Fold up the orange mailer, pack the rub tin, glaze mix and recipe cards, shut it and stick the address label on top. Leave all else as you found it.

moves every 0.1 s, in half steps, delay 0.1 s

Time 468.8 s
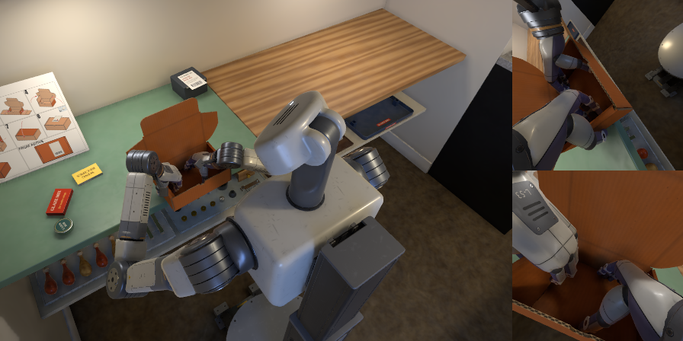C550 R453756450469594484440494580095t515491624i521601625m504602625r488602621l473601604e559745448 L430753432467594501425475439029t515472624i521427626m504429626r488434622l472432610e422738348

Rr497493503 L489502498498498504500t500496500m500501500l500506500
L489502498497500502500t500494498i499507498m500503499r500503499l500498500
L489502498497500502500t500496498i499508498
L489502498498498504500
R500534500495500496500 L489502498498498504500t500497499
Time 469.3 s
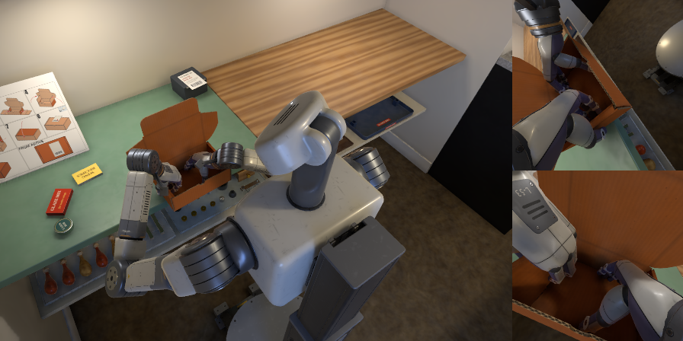C550 R453756451469594485441493580095t516491624i521601625m504602625r488602622l473601604e559745448 L430752432465594499426472439026t515468624i521427626m504427626r487432623l473434610e421737349

Rr496493501 L490502500497498502500i500508499
Rt496505501
hold
Rt495506501r495493501
R503532501
Rt494506500
Rr495493502
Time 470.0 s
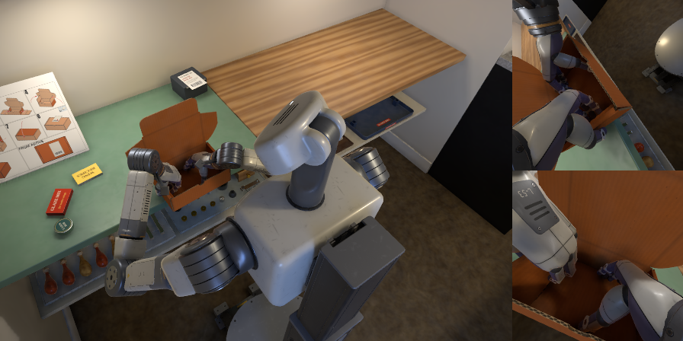C550 R453756450469594484440494580095t517491624i521601625m504602625r488602621l473601604e559745448 L429752431464593498427470439026t515469624i521427626m504428625r487433622l473434610e421737349

hold
Rt493506501
hold
hold
L492500498504500495500
L489498498509502489500
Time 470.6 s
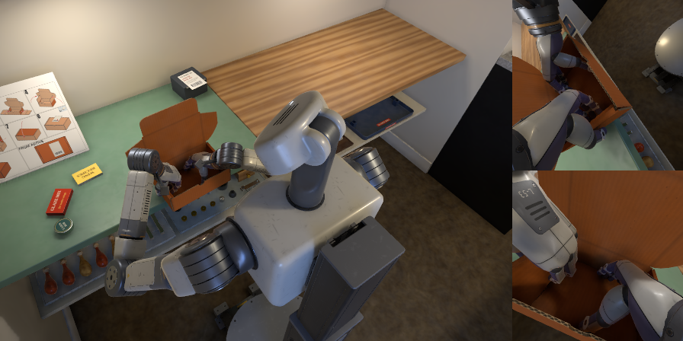C550 R453756450469594484440494580095t516492624i521601625m504602625r488603621l473601604e559745448 L429752431464593498427471439026t515469624i521427626m504428625r487433622l473434610e421736349

Rt493506500r495493502 L489498498510504486500m500504499r500504498
Rt492506500 L489498498510504486500
L491496497510502486500
Rr495492502 L492496498510502486500r501503499
L493498500506502491500r501502499
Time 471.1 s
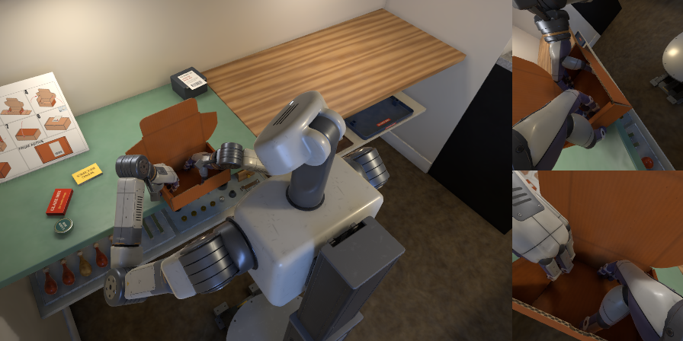C550 R453756450469594484440494580095t516492623i521601625m504602625r488603621l473601604e559745448 L429751431476597508422486439023t515467623i521429626m504430625r487434621l473434610e421738344

L493502500502500496500i500507499
L494502502t500497499m500503499
Lt500496499i500508498
Lt500495499m501504499
Lt500494499i500509498
Lt500493498
Rr495491503 Lt500492498i500510498m500505499r500502500
Rt492506501 Lt500493498i500508498m500504499
Lt500498500i500503500m500501500r500501500
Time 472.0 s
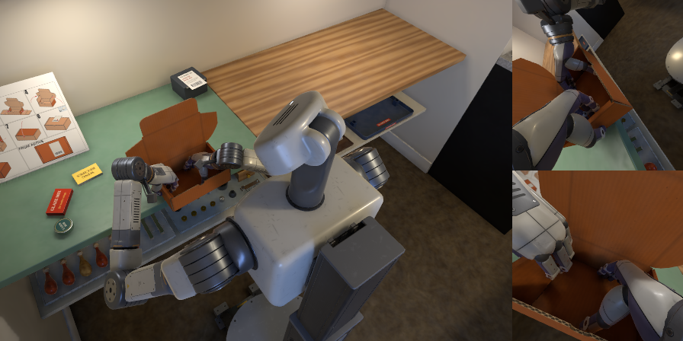C550 R453756450469594484440494580095t515492623i521601625m504602625r487603621l473601604e559745448 L429751431479597511421490439020t515465623i521430626m504431625r488434621l473434610e422739343

Lt500501500i500499500m500499500r500499500l500499500
Rt492506500 Lt500503500i500497500m500497500r500497500l500497500
Rr496491501 Ll500497500
hold
hold
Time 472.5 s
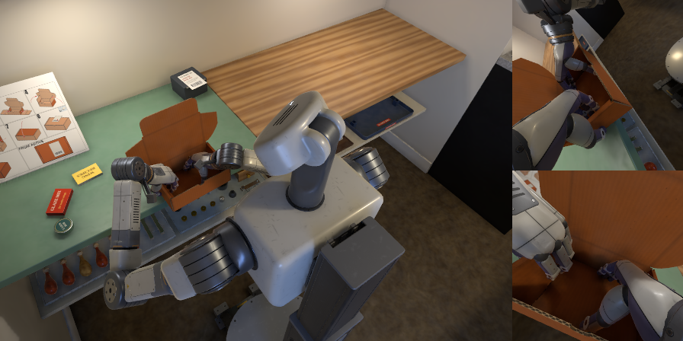C550 R452756450468594485440493580095t515492623i521601625m504602625r487603622l473601604e559745448 L428751431479597511421490439026t515468623i522426626m504428625r488431622l472431610e422738343

L499510506497500495500
L501516509494500492500
L502518511492500491500
Rt493506501 L502518511492500491500r500500499
L502518511493502490500i499501499
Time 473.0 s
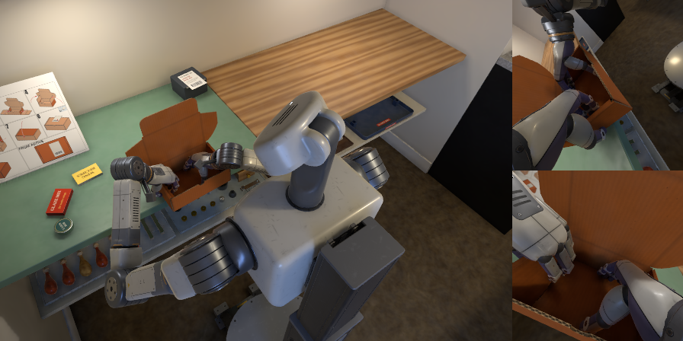C550 R452756450469594484440493580095t515491623i521601625m504602625r487603621l473601604e559745448 L429753431483598507421491440027t515469623i522426626m504427625r488431621l472431610e422739344

L501518509494502492500
L502512506497500495500
Rt494506500 Lm501500499
Lt501496499
Rr497491502 Li501500501r500500501
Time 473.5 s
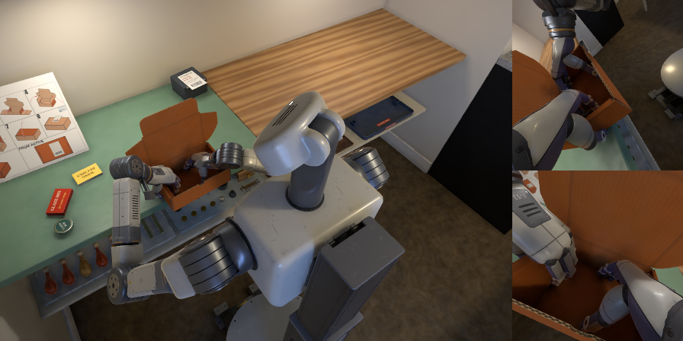C550 R452756450469594484440493580095t515491624i521601625m504602625r487602621l473601604e559745448 L430756432489599504420493440030t515472624i521427625m504427625r488430621l472431610e423739346

Lt500501501i500499501m499503501r500503501l500505500
Lt500502500
Rt494505501 L496506505497500499500i500499500m499503501r500499500l500506500
L494506502t502484496i500509498m500501499r500501500l500496499
Rt494505500 L491504501t504468489i500518496m500506498r500504499
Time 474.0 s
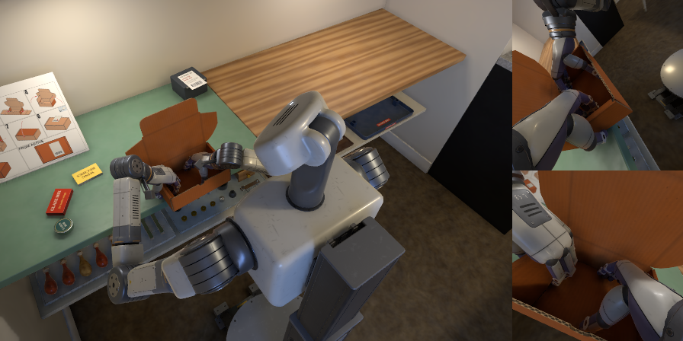C550 R453756450469594484440494580095t516492624i521601625m504602625r487603621l473601604e559745448 L430756432489599503420493440031t515474624i521426626m504429625r488431621l472436610e423739346

L490504500t505459480i499524493m500511496r500506499
Rt495506500 L493502500t505462481r500506498
Rr497490503 L494500502t505464482i499522493m501512496r500506498l500502500
L498496504t505467483i500518494m501509497r500505499l500504500
Rt496505501 Lt505470483i500516494m500505499r500502500l500505500
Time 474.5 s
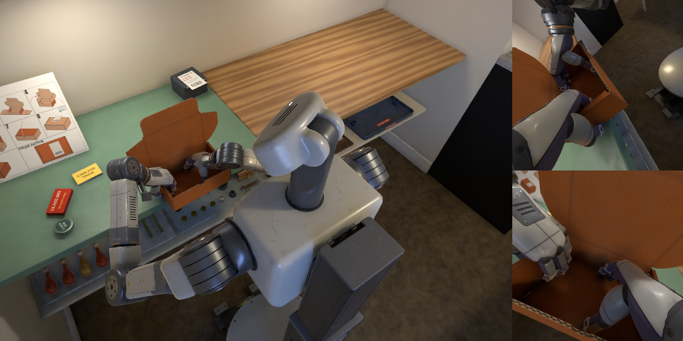C550 R453756450469594484440494580095t514492623i521601625m504602625r487603622l473601604e559745448 L428756430489599502420493440004t515458621i520440623m504439622r488438620l472432609e422739345

L502496506t505469483i500518493m500506498r500502500l500504500
Rt496505501 Li499518493m500507498l500503500
Lt505468482r500502500l500503500
Rt497506501r497491502 Li498519493m500508498r501503500
Lm500508497r501503499
Li500519492r500504499
Rr497491501
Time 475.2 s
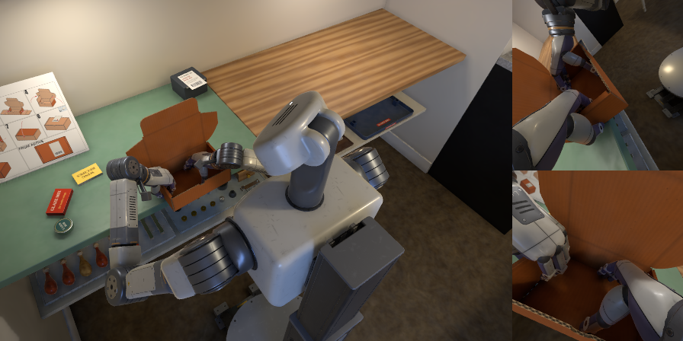C550 R453756450469594485440493580096t515491623i521601625m504602625r487602622l473601604e559745448 L428756430489599502420493440004t515458622i520440624m504440623r488440620l472438609e422738345

hold
hold
Lt503474487i499513495m500506497
Rr498492502 L502498506503500501500t502481492i499509497m500504498r501502499
Rt497506501 L497494507514500503500t501485494i499507498m500503499
L494490509528502505500t501488495i500505498m500501499r500501500
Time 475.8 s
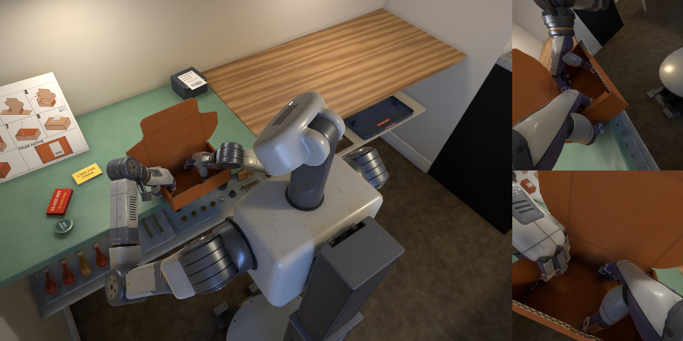C550 R453756450469594484440493580096t515491623i521601625m504602625r487602621l473601604e559745448 L428756431489599504420493440005t515459623i521440624m504440623r488440620l472438609e422739345

L492486510534504508500t500491496i500505498
Rt497505500 L491484508537504508500t499492497i500504499r500501500
L491488508538506510500l500501500
L491492508537506511500t498493498i500503500e522520461
L490494510536506510500t497493498i500503499e527520465
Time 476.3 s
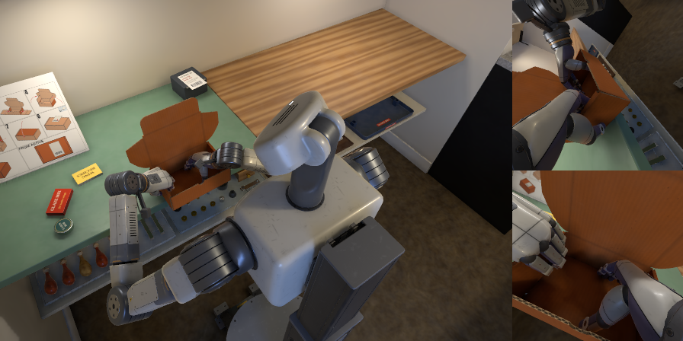C550 R453756451469594484440494580094t517493623i521601625m504602625r487604621l473601604e559745448 L426754433482592534417505444006t516460623i521440625m504439623r488439621l472439609e425742334

L490496510536508510500
Rr498489503 L490496510535506512500l501500500
L490498510531504510500t497493498i500502500
Rt494503501r499488503 L493504507521504505500
L495514506t497494498r500502499
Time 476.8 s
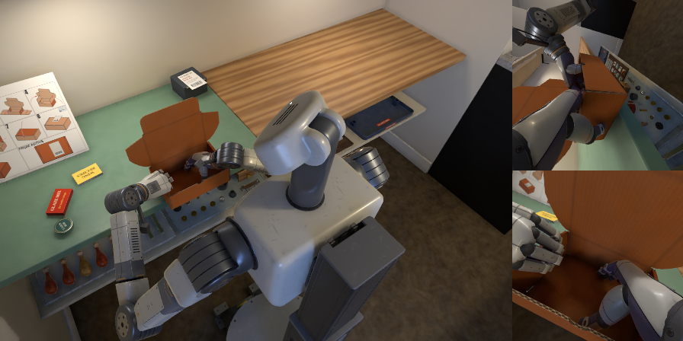C550 R453756451469594485441493580092t518494623i521601625m504602625r487605621l473601604e560745448 L425752435478577560414513451006t516460624i521440625m504439623r488439621l473438609e432747325

Rr499487503 L495524506503500501500
Rr499487502 L495534506
Rr499486502 L496538505t500494498
Rt493502500 L496542505t503492497i499503498m500500501r500500501l500501500
Rr500485502 L495540506
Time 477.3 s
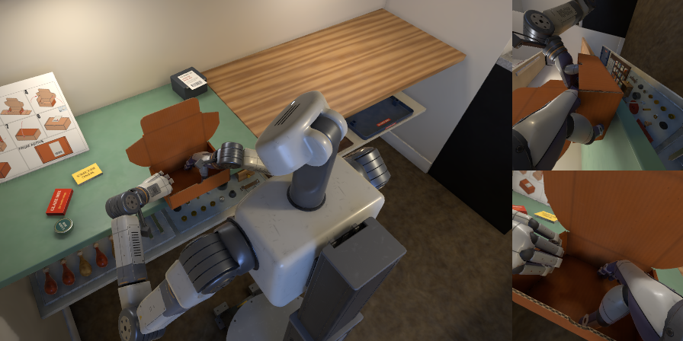C550 R453756451469594484441494580091t518495624i521601625m504602625r487604621l473601604e559745448 L425754435477575562414514452006t512461623i521440625m504439623r488439621l472437609e433747323

hold
Lr500502499
Rr499486502
R499528498t492502500i500499500m500499500r499484502l499500500 Lt504488496i500505499m501502500
R497498499 L495530506t506475489i500512496m501505498r500503499l501502500
R498462501r499484502 L495522506t509463479i499519492m501509496r501505498l501503499
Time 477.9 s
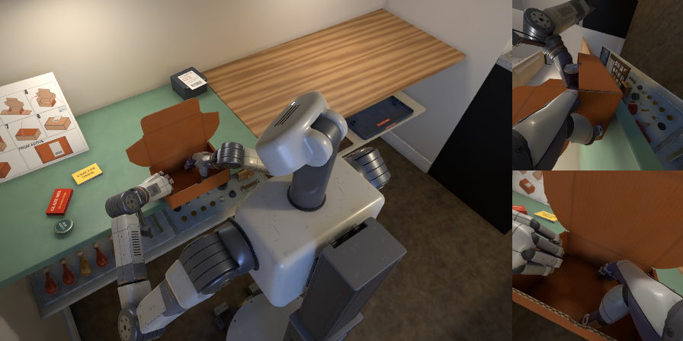C550 R453756450469594484441494580090t517496625i521601625m504601625r488602621l472600605e559745448 L425755435478576561414514451005t512460623i521440624m504439624r487439621l472437609e433747324

R493422505t499499500e469472526 L496514505t509463478m500509496
R497398507t503497500r501507499l500501499e460460534 L496506505
R517400515502502499500t504496500r501512499 Li501519491
R539412522506504498500r501512499 Li502520491l501502500
R565430531513506498500t501499500r500506499 L501506502
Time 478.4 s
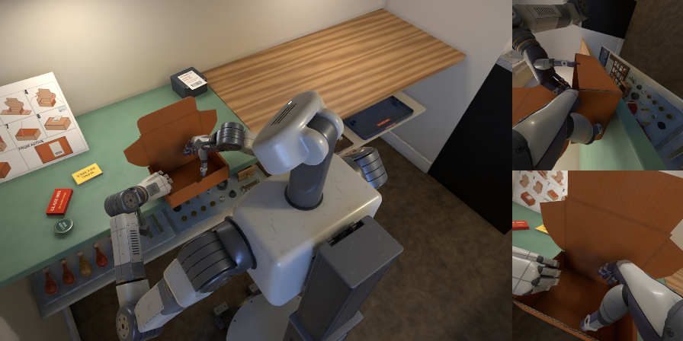C550 R455735452470594485441495581092t514494624i521600625m504601625r487597622l473597606e553738454 L424754435478576561413513452003t512458622i517440624m504440624r488439621l472438609e432747324

R580444540516508499500 L499506503
R583456550519508499500 L498506511
R578458561523508499500 L492506520
R568460572527506501500e573470533 L489506530
R560462578529506504500e580470528 L486508533
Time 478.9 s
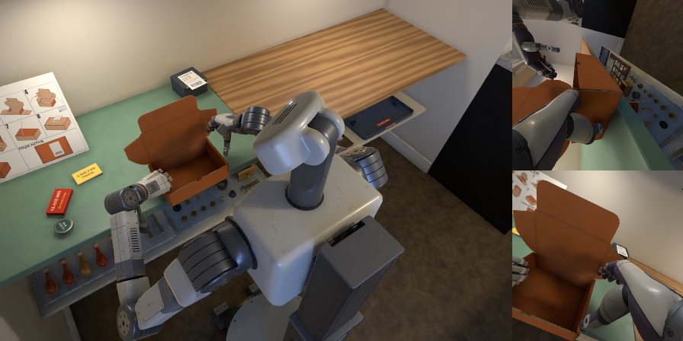C550 R476720466470595503447480583092t515493624i521600625m504601625r487601622l473597606e564732462 L423754438478576561413513452003t513458622i521440624m504440624r488439621l473438609e432747326

R560462580531504506500 L484506537
R557464580531504506500 L483506538
R556464583531504506500 L483506538
R555464581529504504500 L485506535
R558464582531504506500 L487506531
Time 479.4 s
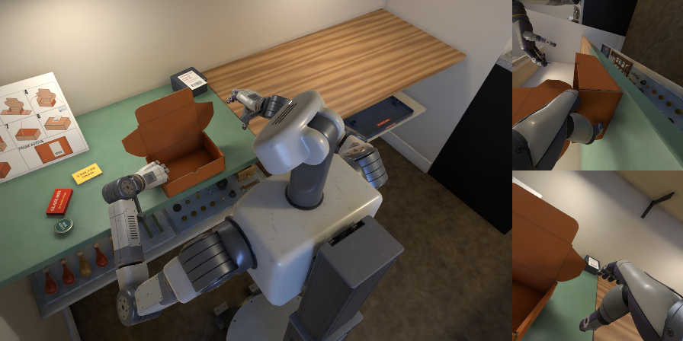C550 R491710488466589531452455575092t515493624i521600625m504601625r487601622l473597606e586725467 L419754447478576561413513452003t513458622i521440624m504440624r488439621l473438609e430746335

R557464580531504506500 L488506525501502502500
R551468572528504505500e574472488 L494506516
R542474561522504504500e558474489 L497506507
R523486537514502503500e533486492
Re512496497
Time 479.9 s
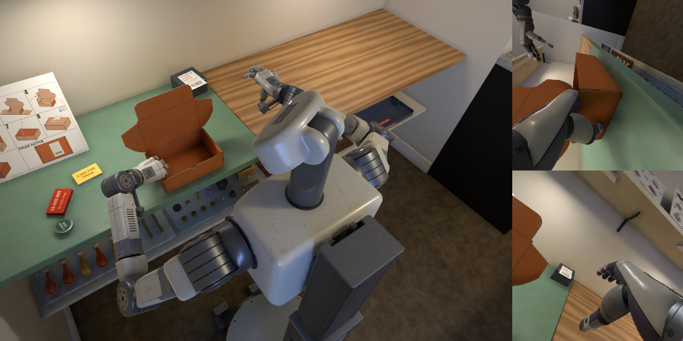C550 R504701507464577552456437564092t515493624i521600625m504601625r487601622l473597606e606718465 L418754451478576561413513453003t513458622i521440624m504440624r488439621l473438609e429745340

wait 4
R498502501
hold
Lt507465479i499521491m501509496r500504499
hold
hold
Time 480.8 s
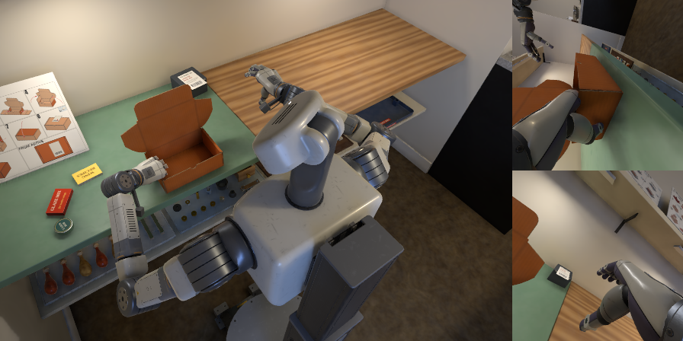C550 R504701508463577553457436563092t515493624i521600625m504601625r487601622l473597606e607717464 L417754451478576561413513453003t513458622i523440625m504440624r488439621l473438609e429745341

Lt504472485i495518492m500507497
Lt500490496i496506498m500502499r500501500l499501500
Lt499501500i499499500m500499500r500499500l499499500
Lt500503500i501497500m500497500r500497500l499497500
Lt500504500i502495500m500495500r500495500l500496500
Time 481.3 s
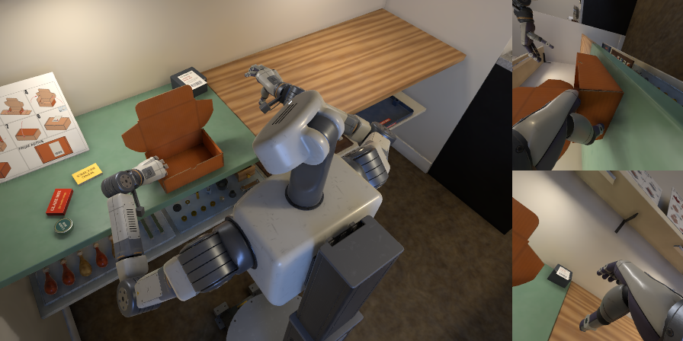C550 R504701508463577553457436563092t515493624i521600625m504601625r487601622l473597606e607717464 L418754452478576561413513453007t514461623i524439625m505439624r488438622l473437609e429745340

Lt501521500i500482500m499483500r500486500l500488500
Lt501535500i499472500m499475501r500480501l499476500
Lt501539501i499466501m499470502r500472501l497471496
Li497479500m500478500l500479495
Lt500512500r500485499l501489496
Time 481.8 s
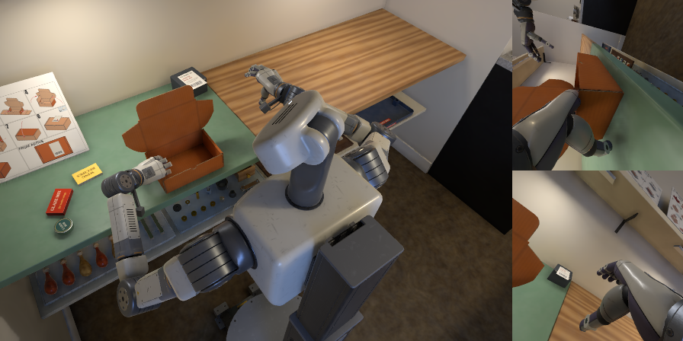C550 R504701508463577553457436563092t515493624i521600625m504601625r487601622l473597606e607717464 L418754452478576561413513453079t515499625i524404626m504408626r488411623l471408608e429745340

Li497500499m500496499
hold
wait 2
L499502498500500500500
L497478502489498495500
L496450505479498490500
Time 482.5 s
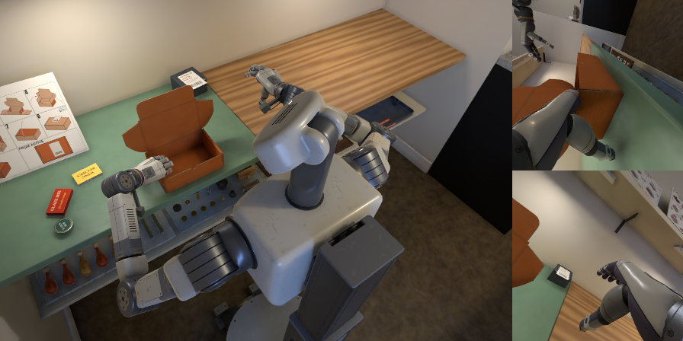C550 R504701508463577553457436563092t515493624i521600625m504601625r487601622l473597606e607717464 L418754451478576561413513452090t515506624i521401625m504400625r488401622l473401605e429745340

L499434506474492486500e472464551
L504438502472486483500e477468547
L509448499473480482500
L507458495474478484500
L504464492478476486500
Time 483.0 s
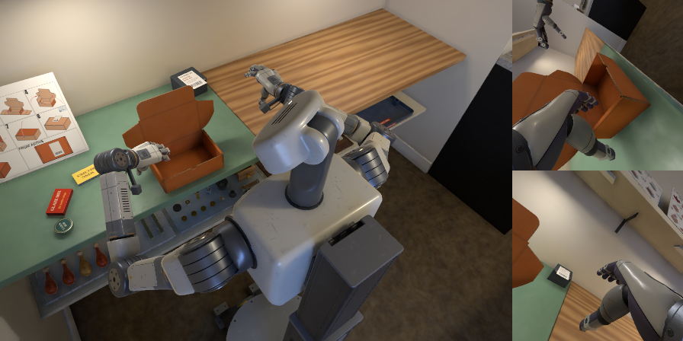C550 R504701508464577553457436563092t515493624i521600625m504601625r487601622l473597606e607718464 L418740451484590540420512441090t515506624i521401625m504400625r488401622l473401605e422737351

L500468490481472486500
L495474486483470485500
L490478482487468487500
L483484478490466490500
L479488476493466490500
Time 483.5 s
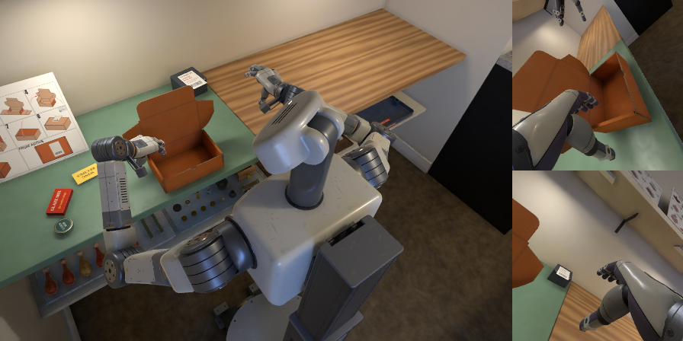C550 R504701508463577553457436563092t515493624i521600625m504601625r487601622l473597606e607717464 L418733447489597521439510421090t515506624i521401625m504400625r488401622l473401605e419733355

L475490474494464492500
L472494473495464493500
L470494474498464494500
L472496473498464494500
L472494473497464492500
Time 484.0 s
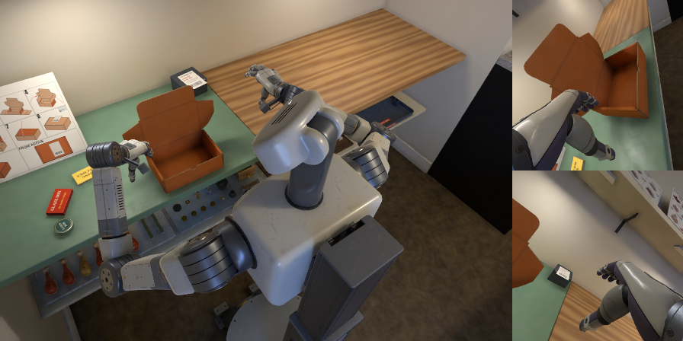C550 R504701508463577553457436563092t515493624i521600625m504601625r487601622l473597606e607717464 L411730440491599513469510405090t515506624i521401625m504400625r488401622l473401605e419734349

L472496473495464493500e503506486
L470494474497464495500e504506488
L470496474498464494500
L469496473498464494500
L468496471497464495500
